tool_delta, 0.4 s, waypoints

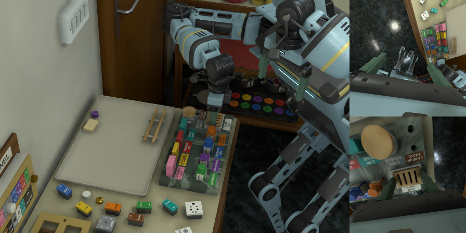R 169 1195 1418, -1 100 0, 23 0 97, 65. L 291 822 1110, -1 100 0, -68 -1 73, 110. Base. Camera 1255, 2 64 76, 100 -3 0

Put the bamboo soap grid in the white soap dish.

R500500500500500500515 L500501500500500502500 B500500500
